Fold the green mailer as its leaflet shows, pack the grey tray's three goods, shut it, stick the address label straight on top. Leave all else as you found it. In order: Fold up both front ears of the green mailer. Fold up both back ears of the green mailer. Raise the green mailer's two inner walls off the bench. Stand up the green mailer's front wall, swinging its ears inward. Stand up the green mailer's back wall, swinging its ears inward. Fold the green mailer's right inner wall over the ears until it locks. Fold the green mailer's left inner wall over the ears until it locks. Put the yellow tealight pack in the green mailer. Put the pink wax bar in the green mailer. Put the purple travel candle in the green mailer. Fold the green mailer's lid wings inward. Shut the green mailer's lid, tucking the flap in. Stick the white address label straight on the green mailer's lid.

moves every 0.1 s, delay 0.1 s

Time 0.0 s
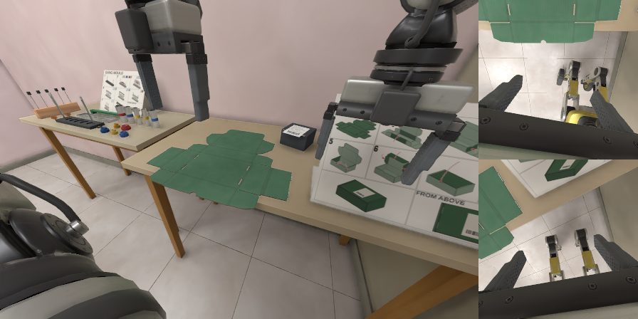C533 R548536305500600500583500444110e588493246 L472518319500600500583500444110e409478287 E534533

hold
R500498500 L500498500
R500493500e500493500 L500493500e500493500
R500485500e500485500 L500486500e500485500
R500479500e500479500 L500479500e500480500
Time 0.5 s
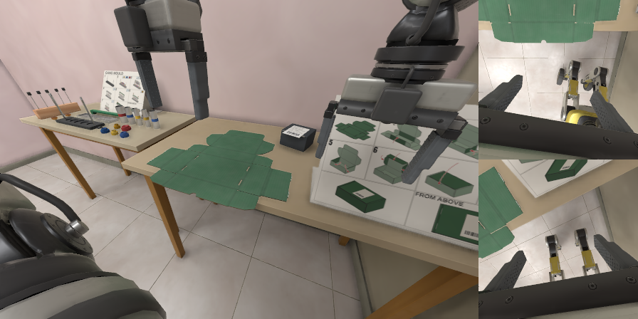C533 R548536305500600500583500444110e588493246 L472517319500600500583500444110e410479287 E534533

R500475500e499478500 L500474500e501478499
R500476500e499479500 L500476500e501478500
R500478500e500479500 L500478500e500479500
R500480500e500479500 L500480500e500479500
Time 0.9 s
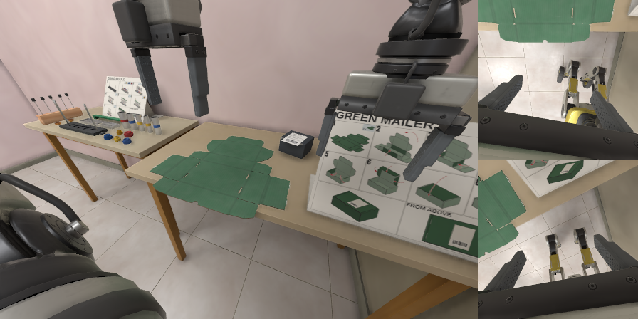C533 R548535305500600500583500444110e588492246 L472516319500600500583500444110e410478287 E534533

R500480500e500479500 L500480500e500479500
R500479500e500479500 L500480500e500479500
R500479500e500479500 L500479500e500479500
R500479500e500479500 L500479500e500479500
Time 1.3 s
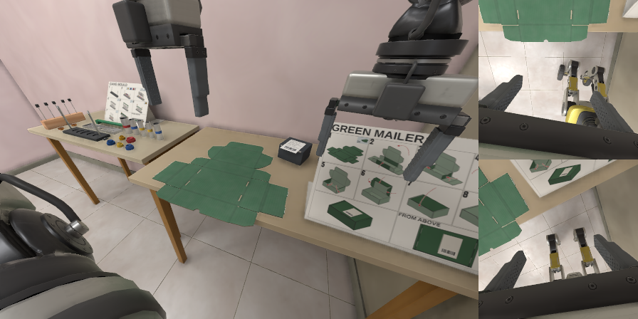C533 R548535305500600500583500444110e588493246 L472516319500600500583500444110e410479287 E534533

R500480500e500479500 L500479500e500479500
R500482500e501480500 L500482500e499480501
R500487500e502482500 L500487500e498482501
R500493500 L500494500e499490501
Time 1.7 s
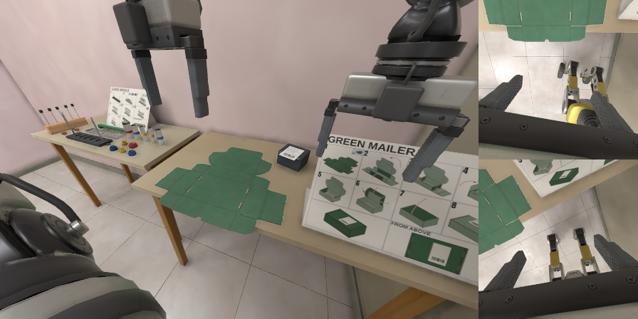C533 R548536305500600500583500444110e588493246 L472518319500600500583500444110e410479287 E534533

hold
hold
hold
L500499500
R500500500
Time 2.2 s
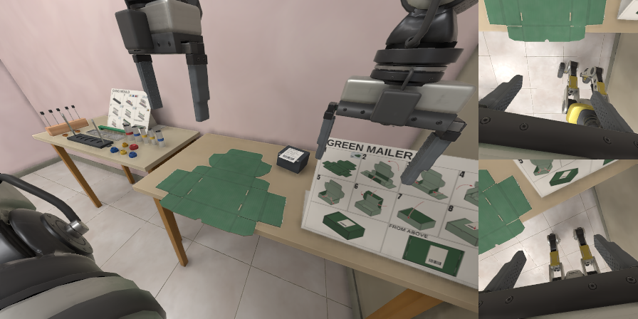C533 R548536305500600500583500444110e588492246 L472518319500600500583500444110e409478287 E534533

B500500503
B500500509
B500500517
B500500525
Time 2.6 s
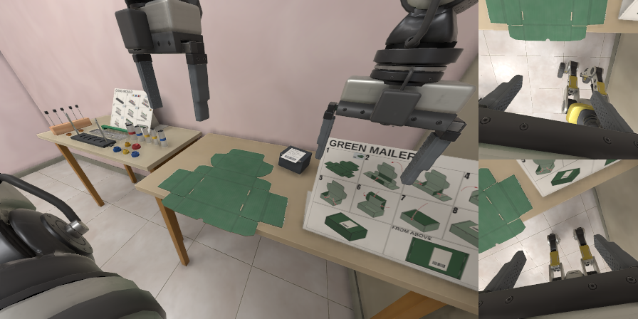C533 R548536305500600500583500444110e589492245 L472518319500600500583500444110e410478288 E534533

B500500532
L499500500 B500500539
R499500500 B500500546
B500500552
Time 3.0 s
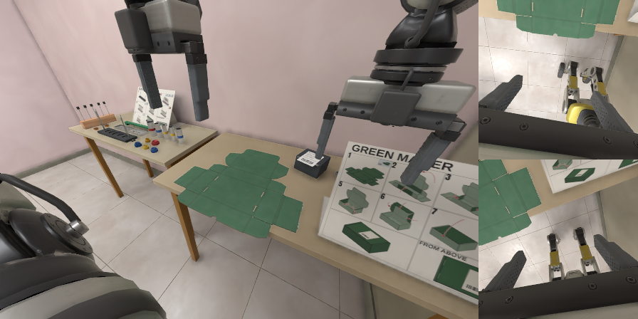C533 R548536305500600500583500444110e588492246 L472518319500600500583500444110e409478287 E534533

B501500558
B501500563
R500500501 B500500568
B500500572
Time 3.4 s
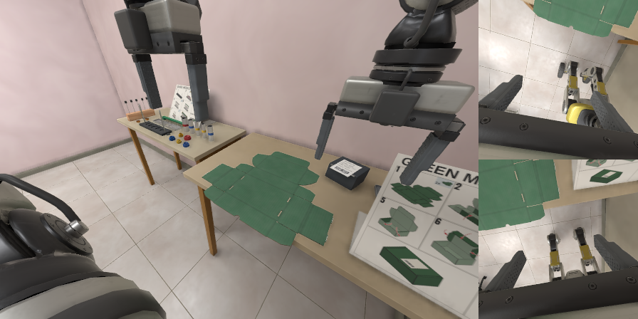C533 R547536305500600500583500444110e588492246 L472518319500600500583500444110e409478287 E534533

R499499500 L499499499 B500500576
B500500579
B500500581
B501500582
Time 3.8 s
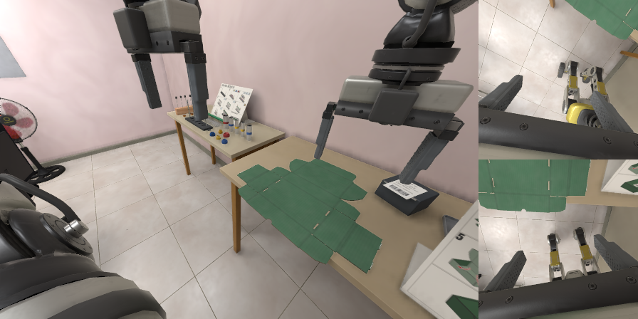C533 R547536305500600500583500444110e588492246 L472517319500600500583500444110e409478287 E534533

L500500500 B501500583
B500500583
B500500583
B500500582
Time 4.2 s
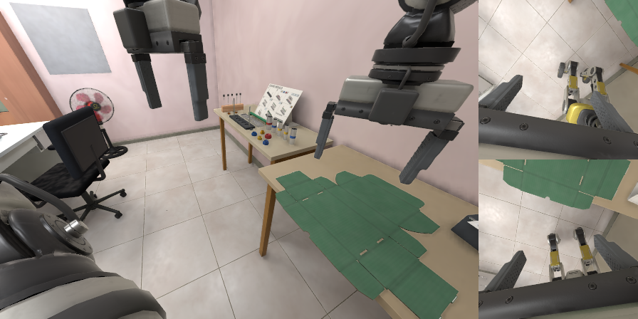C533 R547536305500600500583500444110e588492246 L472517319500600500583500444110e409478287 E534533

L500500500 B500500579
B500500576
B501500573
B501500569
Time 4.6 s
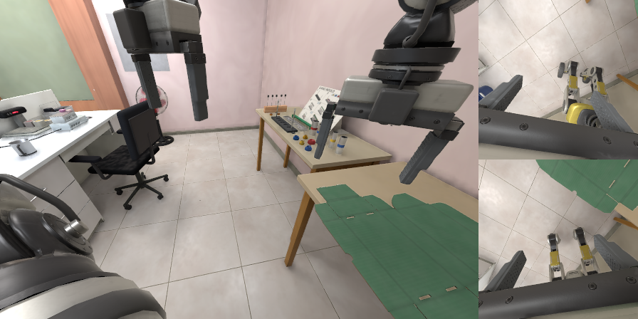C533 R547536305500600500583500444110e588492247 L472517319500600500583500444110e409479287 E534533

B500500564
B500500559
B500500553
L501500500 B500500547
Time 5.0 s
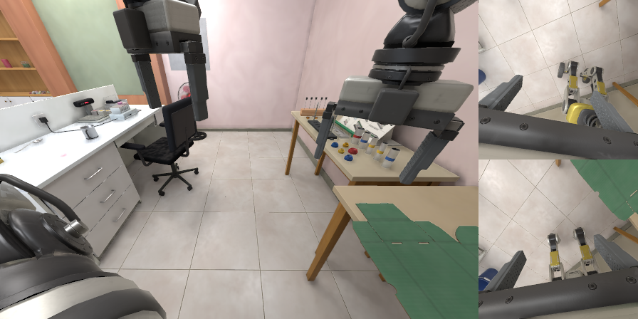C533 R547536305500600500583500444110e588492245 L472517319500600500583500444110e410479288 E534533

B500500540
R501500499 B500500534
B500500526
L501500500 B500500518
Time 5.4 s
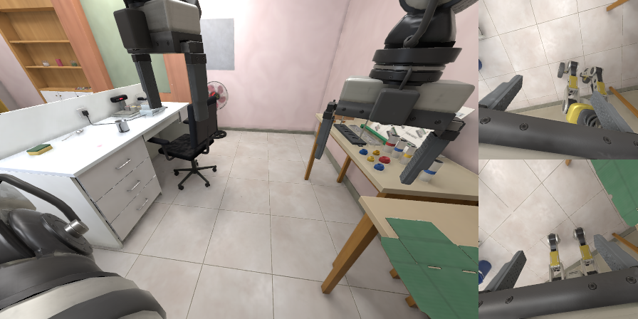C533 R548536305500600500583500444110e588492246 L472517319500600500583500444110e409478287 E534533

B500500511
B502500504
B509500500
L501500501 B520500500
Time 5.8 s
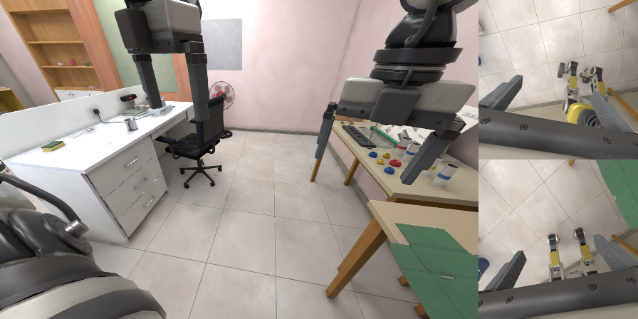C533 R548536305500600500583500444110e589492247 L472517319500600500583500444110e410478288 E534533

B532500501
B543500501
B552500500
B559500500
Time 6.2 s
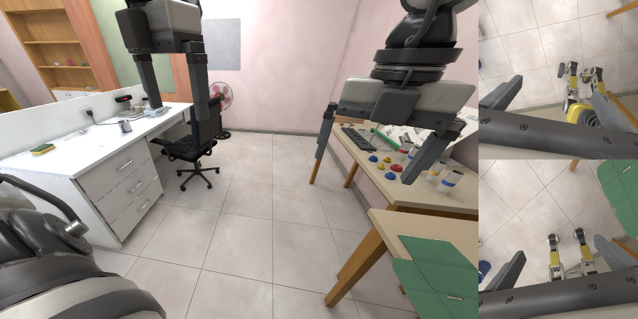C533 R548536305500600500583500444110e588492246 L472517319500600500583500444110e410478287 E534533

B563500501
B564500501
B563500501
B559500501
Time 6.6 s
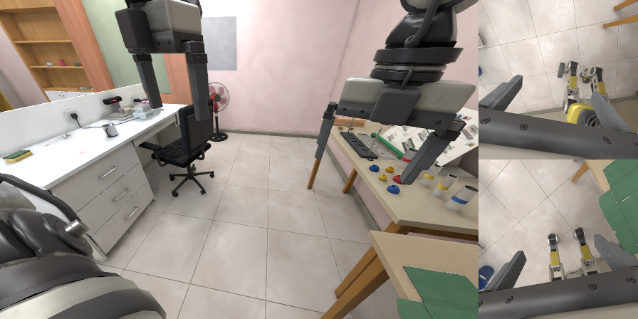C533 R548536305500600500583500444110e588492246 L472517319500600500583500444110e409478287 E534533

B553500501
B544500500
B534500500
B522500500
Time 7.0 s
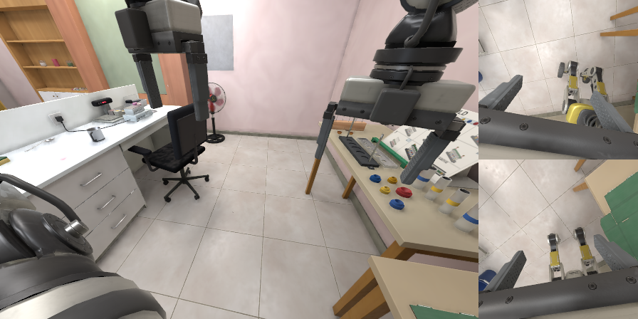C533 R548536305500600500583500444110e587492245 L472518319500600500583500444110e409478286 E534533

B510500500
B501500497
B499500490
B500500480
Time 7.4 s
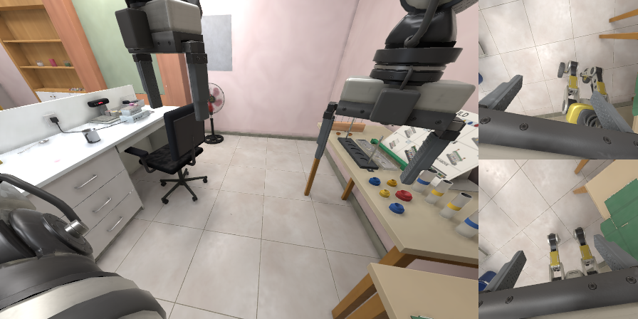C533 R548536305500600500583500444110e588492246 L472517319500600500583500444110e410478287 E534533

R502501500 B501500471
B500500463
B500500455
B501500448
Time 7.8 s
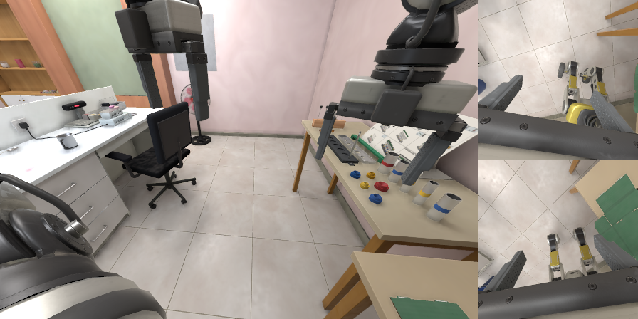C533 R548536305500600500583500444110e589492246 L472517319500600500583500444110e410478287 E534533

L501500500 B501500441
B501500435
L501500500 B500500430
B500500426
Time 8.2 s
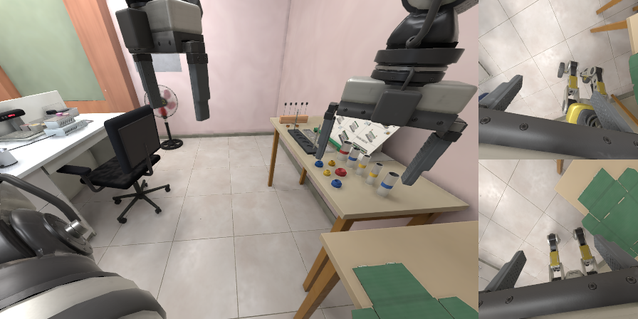C533 R548536305500600500583500444110e588492249 L473518319500600500583500444110e408478285 E534533

R501500500 B500500422
B500500420
B500500419
B501500418
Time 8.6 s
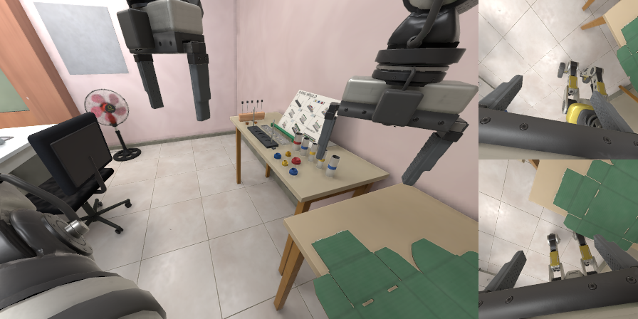C533 R548536305500600500583500444110e589493246 L473517319500600500583500444110e410478287 E534533

B501500418
B500500420
B500500423
B500500427
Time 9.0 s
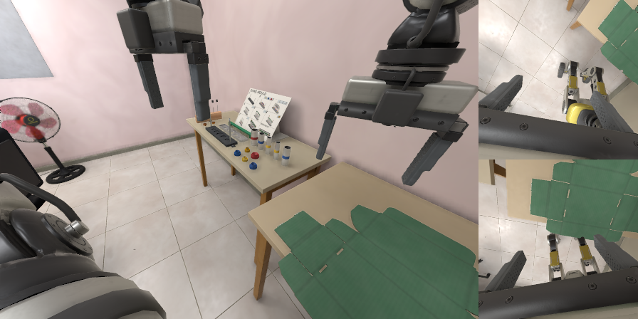C533 R548536305500600500583500444110e588493249 L473517319500600500583500444110e408478285 E534533

L500500500 B500500431
B500500436
B501500443
B501500450
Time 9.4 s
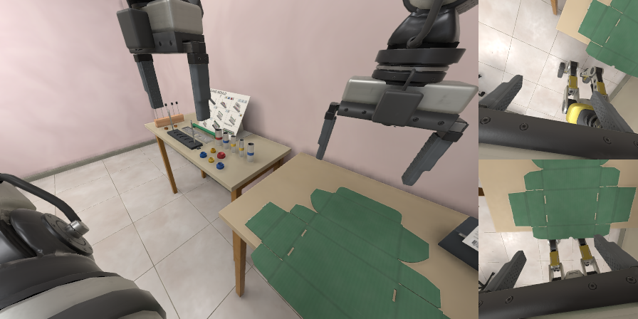C533 R548536305500600500583500444110e589493246 L473517319500600500583500444110e410478287 E534533

B500500457
R499500500 L499500500 B500500464
B500500473
L499500500 B500500482
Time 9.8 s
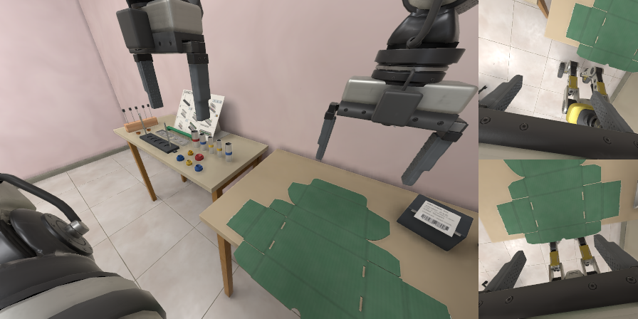C533 R548536305500600500583500444110e589493246 L472517319500600500583500444110e410478287 E534533

R499500501 B500500491
hold
hold
hold
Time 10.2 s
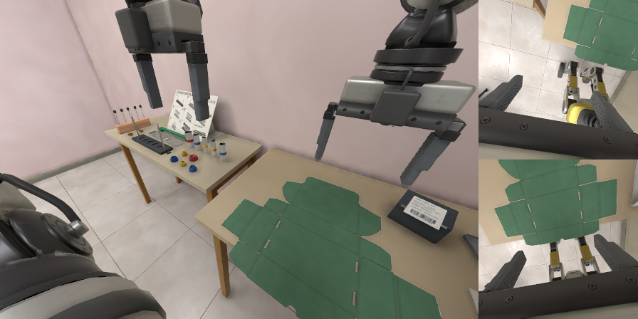C533 R548536305500600500583500444110e588492246 L472517319500600500583500444110e410478287 E534533

hold
E497501
E479509
E449521
E418534
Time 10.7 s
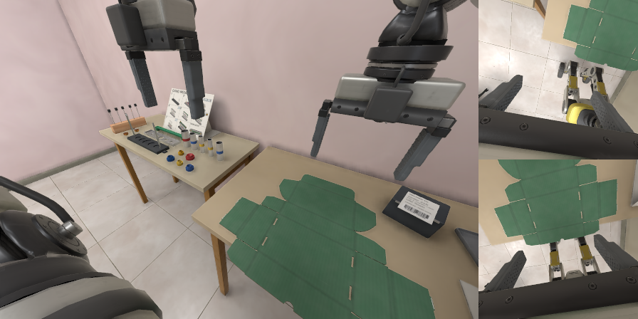C535 R542536309500600500587500450110e587492253 L465517317500600500587500450110e405477280 E530535

E400541
E402541
E425531
hold
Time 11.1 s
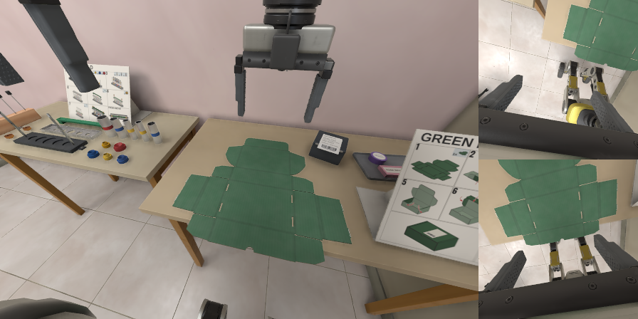C545 R504532322500600500600500491110e568488290 L432513297500600500600500491110e392474239 E505545

hold
hold
hold
hold
hold
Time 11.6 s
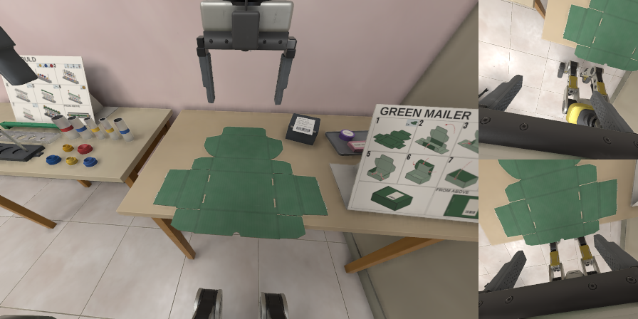C546 R501532322500600500600500495110e566488293 L429513295500600500600500495110e392474235 E503546

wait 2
L498501500500499500500
L494502500501497499500
L489504500501495497500
L485506499501494496500
L481509499502492495500e487515490
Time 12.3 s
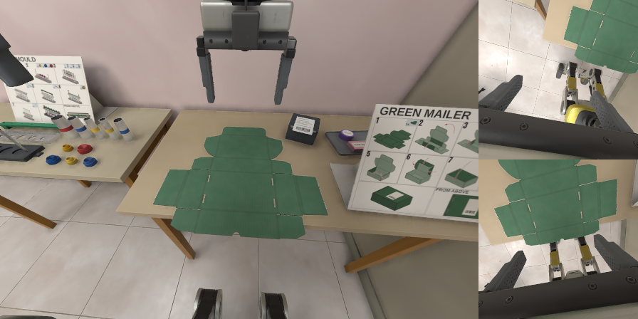C546 R501532322500600500600500495110e566488293 L426514295503600501600497500110e388477233 E503546

L480512499502491494500
L479516499501490494500
L479521500500490493500
L481525502500490492500
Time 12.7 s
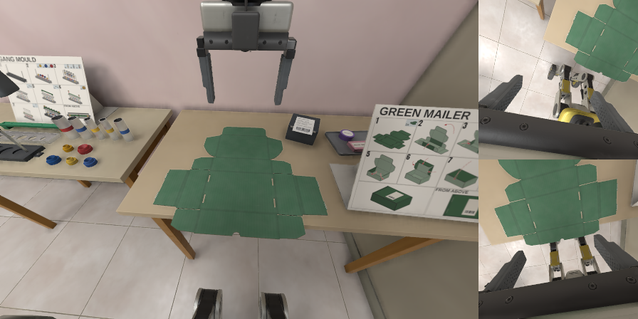C546 R501532322500600500600500495110e566488293 L416522295513599504598486516110e381488229 E503546

L486528503500490491500
L491531504499492491500e483537500
L498534506498494491500e483542506
L505536508497496491500e485543512
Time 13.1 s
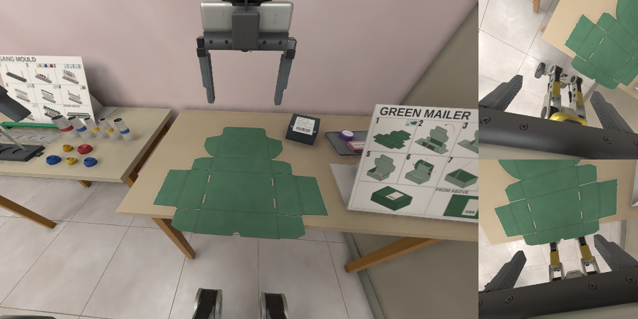C546 R501532322500600500600500495110e566488293 L412533296525597506593475527110e373505229 E503546

L513536510497499492500e489540520
L520535512497501494500e492539526
L527533513497503495500e495535530
L533530512498505497500
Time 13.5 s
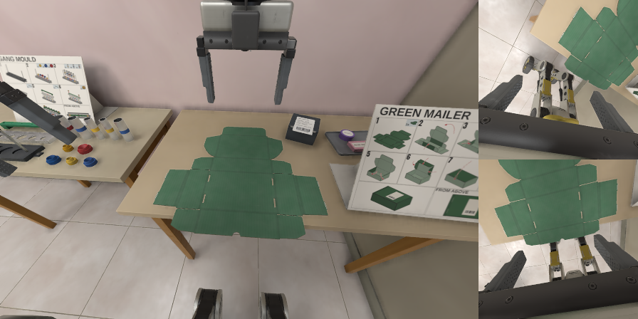C546 R501532322500600500600500495110e566488293 L419549301536593502589465529110e369522240 E503546

Re500500500 L537526511498507499500e503526537
L538522510499508501500e506520540
L541519510500509503500e509513544
L540517507501509505500e512506542
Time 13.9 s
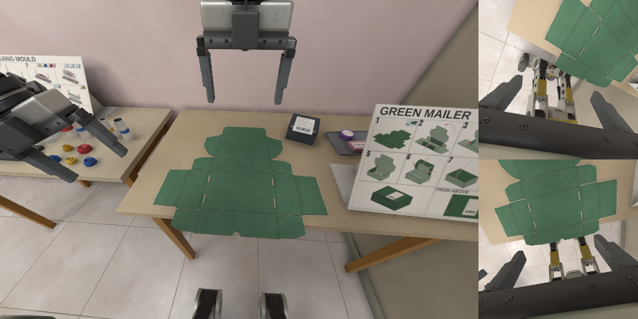C546 R501532322500600500600500495110e566488293 L435559305536593495592466520110e372531257 E503546

L535513504502509506500e513502537
L531511502502509507500e514498535
L527510501503508507500e514494530
L523508500504507507500e514491526
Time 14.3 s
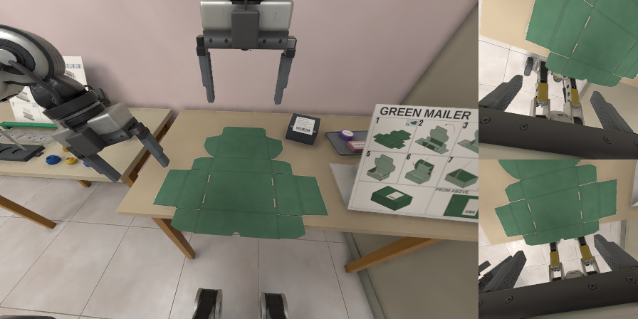C546 R501532322500600500600500495110e566488293 L451565307524597494597476505110e378530273 E503546

L519507500504507507500e513490524
L514506500503506507500e514490519
L511504500503504506500e510492515
L508503500503503505500e508491511
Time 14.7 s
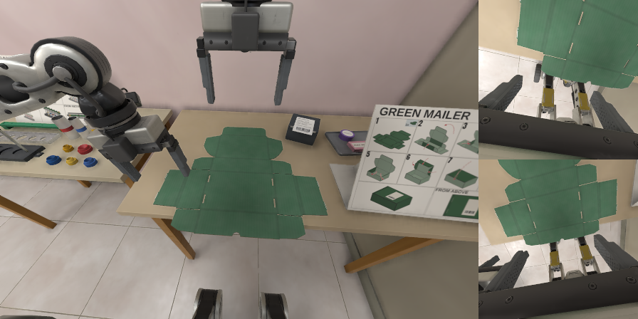C546 R501532322500600500600500495110e566488293 L457568307514599497599486496110e384526281 E503546

L505502500502503503500
L503501500501502502500
hold
hold
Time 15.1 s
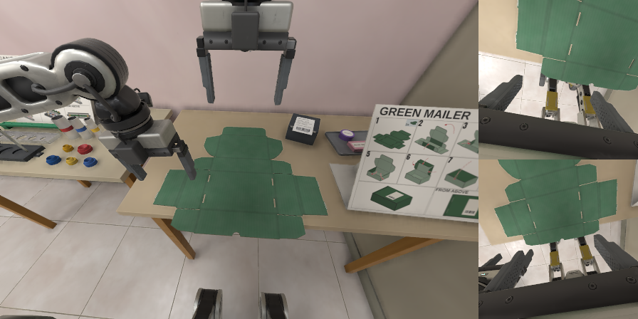C546 R501532322500600500600500495110e566488293 L459569307510599499599490493110e386524284 E503546

hold
R508513495500500501460 L499505499500500500460
R516528490500500501460 L498510499500500500460
R522537488500501502460 L498515499500500500460
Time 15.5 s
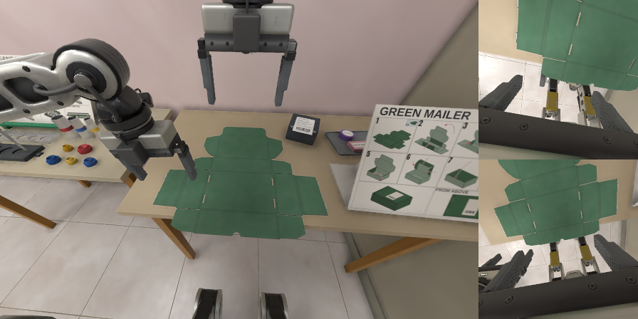C546 R503536321499600500600501495093e572490293 L459570307510599499599490493095e386525284 E503546

R523539487500501502468 L497518499500500500465
R524541486500500502500 L497520498
R524541485e530516494 L496520498
R524541485500500502500e528515492 L496520499
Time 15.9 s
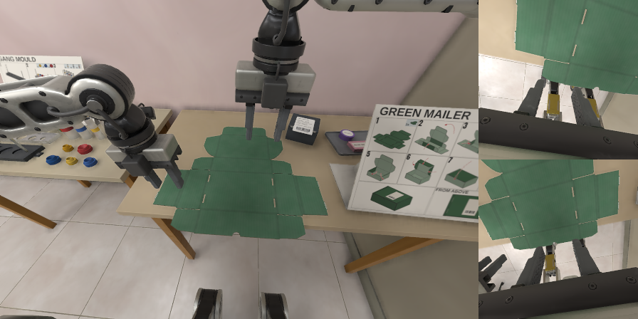C546 R514555314496600500600504494045e585498292 L457579306510599499599490493045e384529282 E503546

R524541486 L496520498
R525541486500501502500 L497520499500500499500
R525541486 L497521499
R524541486500500501500 L497521499
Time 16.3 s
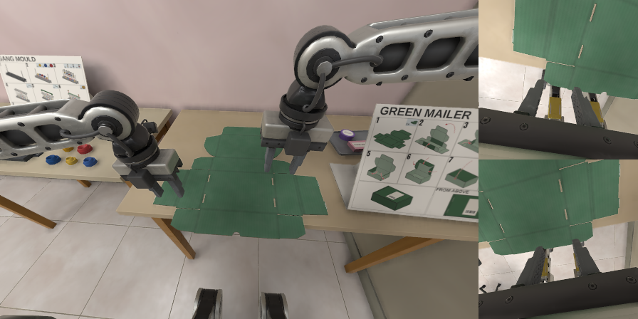C546 R524571309494600501600506493045e597506288 L456587306511599499599489493045e382532280 E503546

R524541486500500502500 L497520498e497504496
R524541485 L496520498e499504497
R524540485500500502500 L497518499e498505497
R522537487 L497515499e500505498
